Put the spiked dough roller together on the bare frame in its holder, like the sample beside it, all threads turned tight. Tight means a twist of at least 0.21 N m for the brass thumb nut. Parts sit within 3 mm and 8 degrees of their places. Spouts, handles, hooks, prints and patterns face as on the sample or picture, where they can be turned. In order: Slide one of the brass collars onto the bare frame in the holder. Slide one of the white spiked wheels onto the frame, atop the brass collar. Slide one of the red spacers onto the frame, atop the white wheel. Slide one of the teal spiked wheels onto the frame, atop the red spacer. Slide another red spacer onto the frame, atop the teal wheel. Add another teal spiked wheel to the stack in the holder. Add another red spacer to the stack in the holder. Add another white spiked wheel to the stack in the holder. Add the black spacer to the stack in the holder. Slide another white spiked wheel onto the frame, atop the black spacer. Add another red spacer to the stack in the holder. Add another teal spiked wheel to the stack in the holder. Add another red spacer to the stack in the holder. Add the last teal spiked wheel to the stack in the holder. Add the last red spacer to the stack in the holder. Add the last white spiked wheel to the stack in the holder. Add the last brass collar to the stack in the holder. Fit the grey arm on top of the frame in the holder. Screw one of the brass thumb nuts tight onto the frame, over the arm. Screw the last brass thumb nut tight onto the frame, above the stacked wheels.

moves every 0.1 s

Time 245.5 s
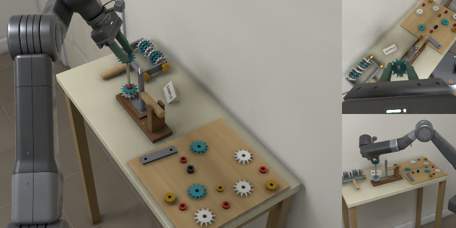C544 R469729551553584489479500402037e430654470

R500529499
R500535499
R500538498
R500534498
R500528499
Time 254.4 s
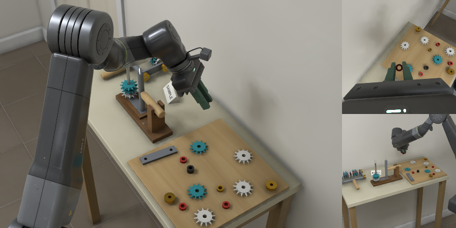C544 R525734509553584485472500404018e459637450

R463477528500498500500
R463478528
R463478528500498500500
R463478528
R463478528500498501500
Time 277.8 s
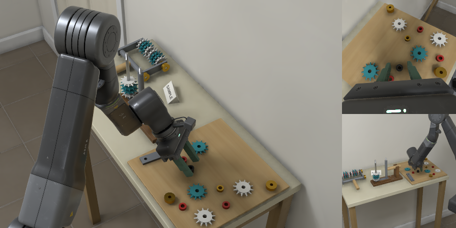C544 R517767477551584482467500406046e462638451

R499506499
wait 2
R500499499
R500499499500500500460
R500499499500500500460
R500499499500500500460
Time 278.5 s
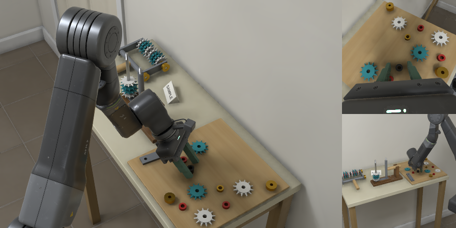C544 R517768477551584482467500406044e463639452

hold
R500500499500500500467
hold
R499498499
R499492500
R498484502
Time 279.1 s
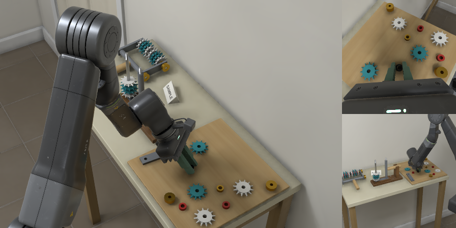C544 R517767477551584482467500406018e462638451

R493476510
R488470519
R482467527500499499500
R479466532500498499500
R478466535500498500500
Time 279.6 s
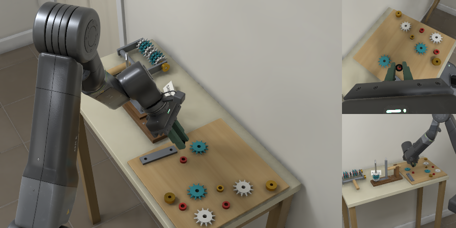C544 R509751489552584483469500405018e452632446

R478467536500498501500
R477468536500498500500
R477468536500498500500
R477468536500498500500
R477469536500498500500
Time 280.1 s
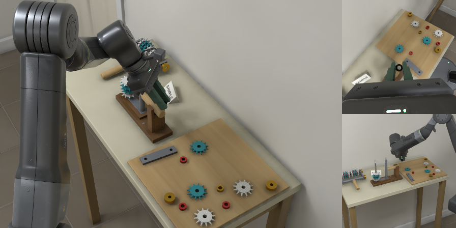C544 R496734509552584485472500404018e444632447

R477470537500497500500
R477470537
R476471537501498500500
R476473538501497500500
R475476540
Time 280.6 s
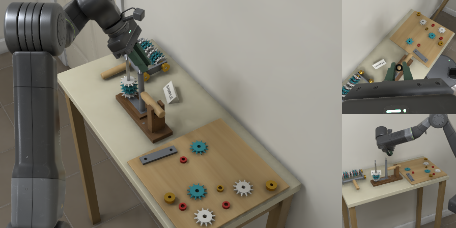C544 R483718530553584487477500403018e437636453

R475482540500498500500
R476492537
R480501532
R486510523
R491516514500499500500
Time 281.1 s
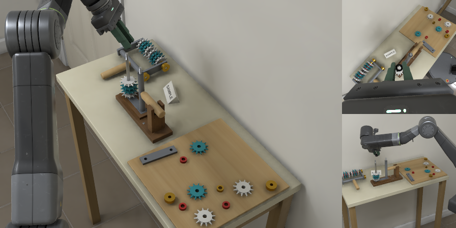C544 R471716549553584488479499402018e431649466

R496514506
R499510501
R500505499501500500500
R500502498
hold
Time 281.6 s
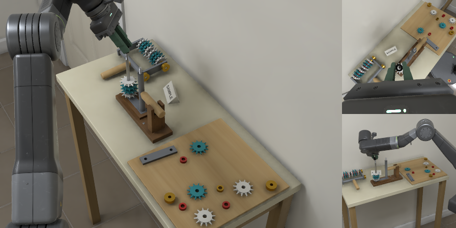C544 R469721551553584489479500402018e430652468

hold
hold
hold
hold
R501499498
hold
R501499498
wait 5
R500501498
R500504498
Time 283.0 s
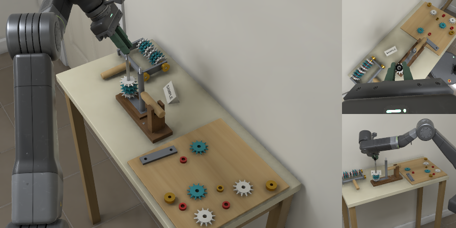C544 R470722551553584489479500402018e431652468

R500508499
R500511499
R500513498
R501514498
R501517499
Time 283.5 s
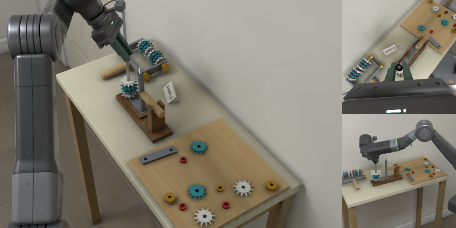C544 R470729551553584489479500402018e430653470

R500521499
R500527498
R500530498
R500528498
R500523499
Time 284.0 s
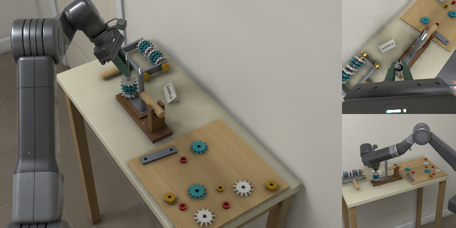C544 R470744551553584489479500402018e430658473

R500516499
R500510498
R500504498
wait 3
R500499499500500500540
R500499499500500500540
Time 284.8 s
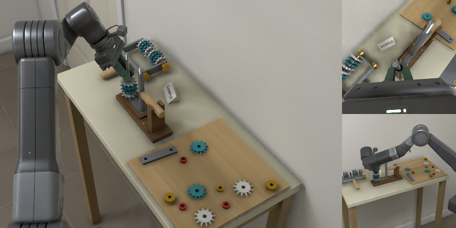C544 R470748551553584489479500402018e430660475

R500499499500500500540
R500499499500500500540
R501499498500500500535
hold
hold
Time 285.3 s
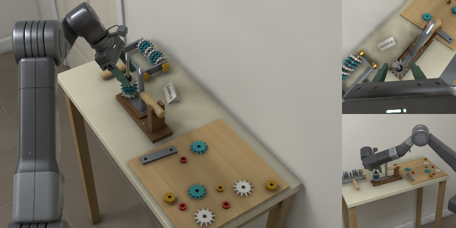C544 R470748551553584488479500402066e430660475

hold
R499495499
R497487499
R497476498
R499466495
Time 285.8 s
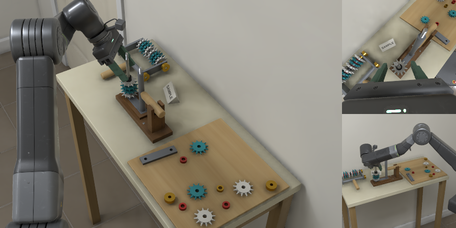C544 R469741551553584489479500402065e430658473

R506459489500501500500
R515456481500502500500
R524462473500503500500
R530471467500503500500
R534481462500503500500
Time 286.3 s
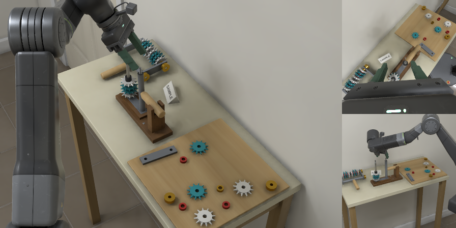C544 R480722538553584487475500403065e435644462

R535489459500503500500
R536496458500504500500
R537501459500504500500
R536505459500504500500
R536508459500504499500
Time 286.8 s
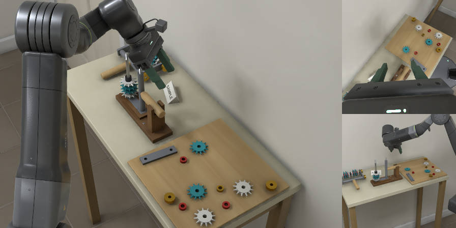C544 R500722516551584483469500405065e444633449

R536512459500504499500
R535515459500504500500
R534517460500505500500
R534518461500505500500
R533521462500504500500
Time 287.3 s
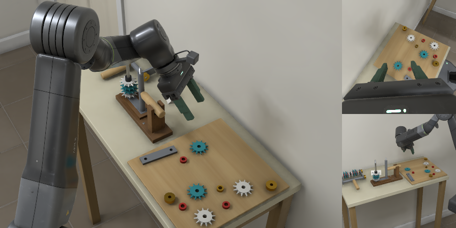C544 R520732495550584479461500408065e454630442

R533523462500504500500
R533524463500504500500
R532525464500503500500
R531526464500503499500
R531527464500503499500
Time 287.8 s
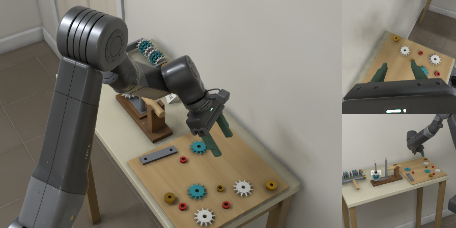C544 R538746476549584476455500411065e466632440

R530527466500503500500
R527526469500503500500
R522525474
R516523481
R510519488
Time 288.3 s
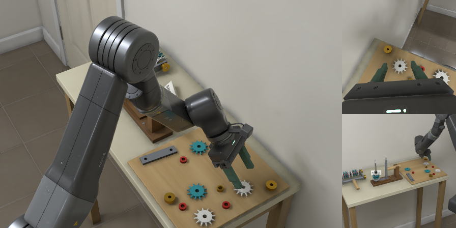C544 R551760462548584474452500412065e480638441

R504513494
R501507498
R500503499500501500500
hold
hold
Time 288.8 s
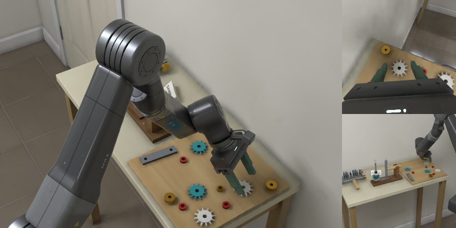C544 R552763461547584473451500413065e483641442

hold
hold
R499500499
R498500500
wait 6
R500505500
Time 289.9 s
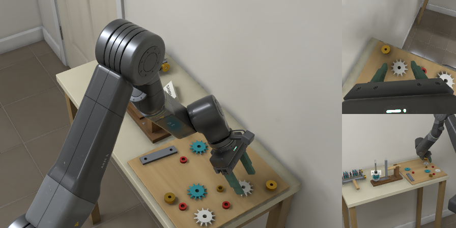C544 R551763461547584473451500413065e482641442

R500512500
R500513500
R500510499
R499506499
hold
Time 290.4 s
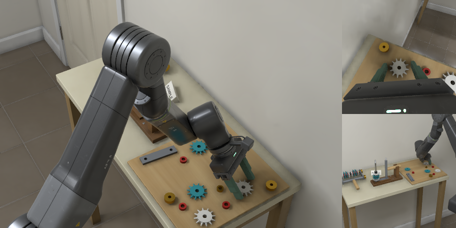C544 R552769462547584473451500413065e485644445

hold
hold
R500499499500500500460
R500499499500500500460
R500499499500500500460
R499499500500500500460
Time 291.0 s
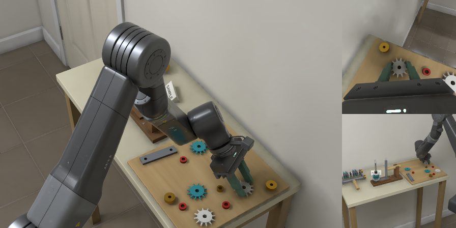C544 R552768462547584473451500413037e485644444

R499500500500500500460
R499501499500500500490
R499497500500500500490
R498490500500500500490
R494482505
R487476513500499500500
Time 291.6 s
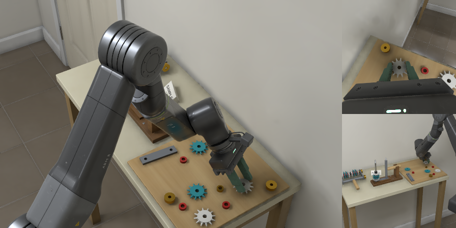C544 R551765463547584473451500413037e482642443

R480472522500498500500
R474471528500498500500
R471472531500498500500
R469474533500497500500
R469475533500497500500
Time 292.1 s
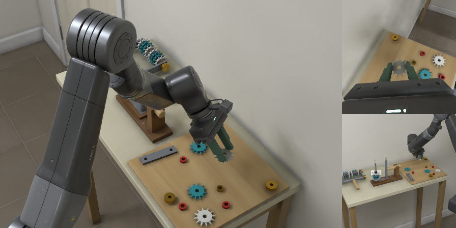C544 R537750478549584475455500411037e468635443

R469475533500497500500
R469475533500496500500
R469476534500496500500
R469476534500496500500
R469476534500496500500
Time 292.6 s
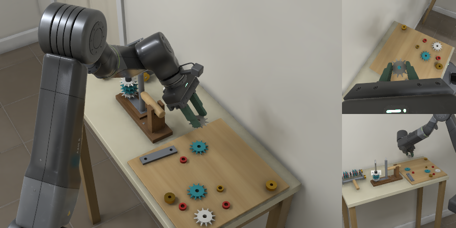C544 R520737497551584479462500408037e456632445

R469476534500496500500
R469477534500496500500
R469478534501496501500
R469478534501496501500
R469478534500496500500
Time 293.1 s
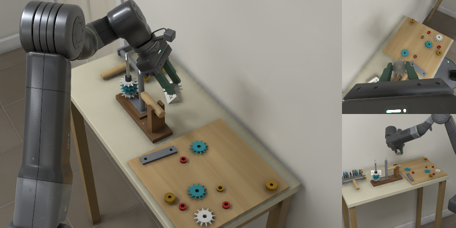C544 R502724516552584483469500405037e446633448

R468479534500496500500
R468480534500496500500
R468481535500496500500
R468485536500497500500
R467489536501497500500
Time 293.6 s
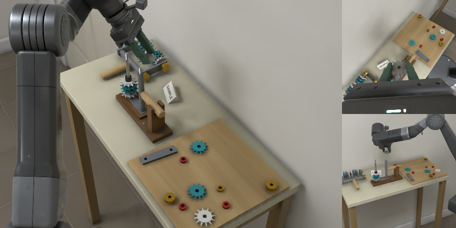C544 R484714535553584486475499403037e438639457

R469495534501497500500
R472502530500498500500
R478510523500498500500
R486515515
R493515507
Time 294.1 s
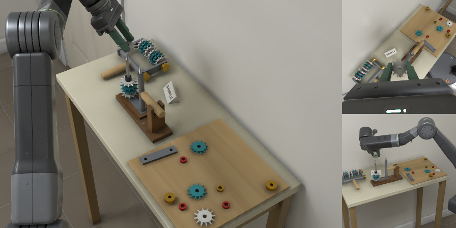C544 R470717550553584488479499402037e431650467

R497512502
R499507499
R500503498
hold
R501499499
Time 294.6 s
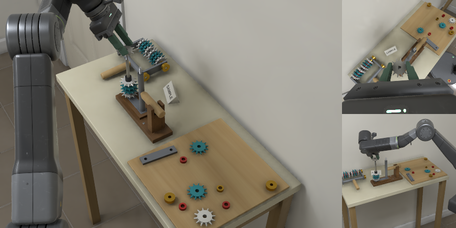C544 R469721551553584488479500402037e430652469

hold
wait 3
R500499498
R501499497
hold
hold
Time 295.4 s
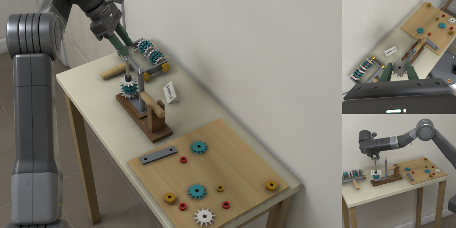C544 R470721551553584488479500402037e430652468

hold
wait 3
R500502499
R500505499
R500509498
R500512498
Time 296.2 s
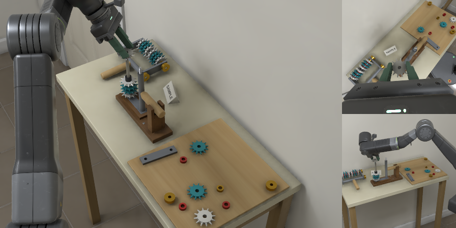C544 R470724551553584488479500402037e430652469

R500515499
R500517499
R501522498
R501526498
R500528498
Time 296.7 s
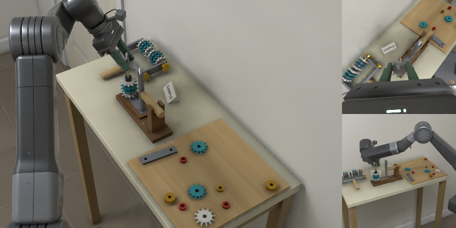C544 R470737551553584488479500402037e430656471

R500526499
R500520499
R500512498
R500505498
hold
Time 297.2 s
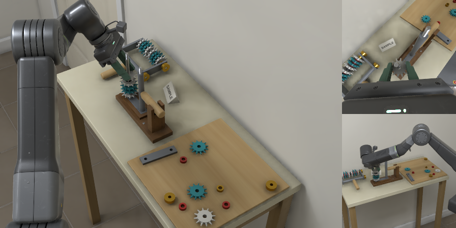C544 R470745551553584488479500402037e430659474

hold
R500499499500500500510
R500499499500500500509
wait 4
R500498498
R499492499
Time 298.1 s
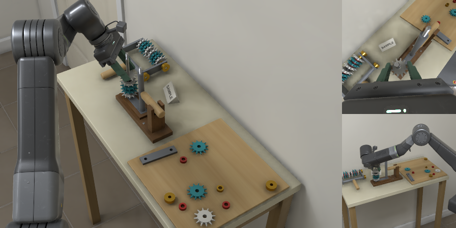C544 R470745551553584488479500402046e430659474

R497485500
R497475500
R500466500
R507462495501501501500
R513464489501502501500
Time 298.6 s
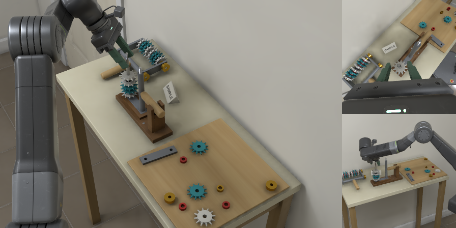C544 R470731551553584489479500402046e431654470

R518472480500503501500
R520481472500503501500
R522490464500503502500
R523497457501504502500
R524505455501505502500
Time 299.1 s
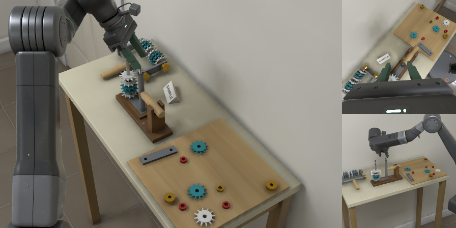C544 R481722535550586486473500404046e437641458

R523511456501505502500
R523516458500505502500
R523520458500505503500
R522523460501504503500
R522525462501504502500
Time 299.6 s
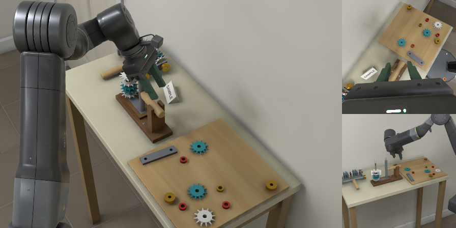C544 R494732513544588483465500406046e444633448

R522527463501505502500
R521530464501505502500
R521531466501504502500
R520531468501503502500
R518530471501503501500
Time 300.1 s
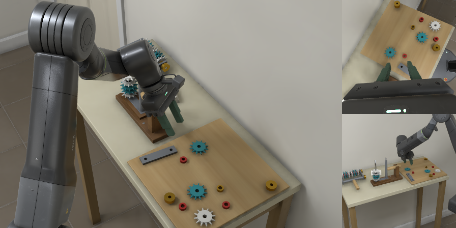C544 R506749494539590482458500409046e453633446

R515529475500503501500
R511525481
R507521487
R503515493501500500500
R501510497
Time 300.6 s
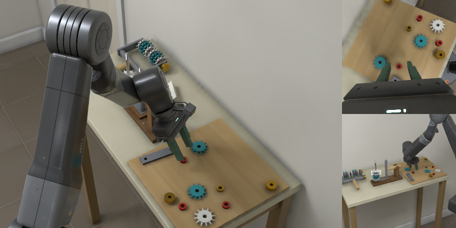C544 R511762486538591481455500411046e459636450

R500505498
R500502499
hold
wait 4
R500499500
hold
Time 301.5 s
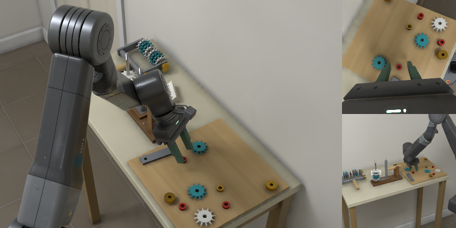C544 R512763486538591481455500411046e459637451

hold
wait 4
R500506500
R500512500
R500514500
R500511499
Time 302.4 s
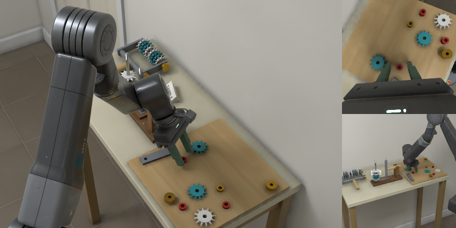C544 R512768486538591481455500411046e460640453

hold
R499501499
hold
R500500499
hold
hold
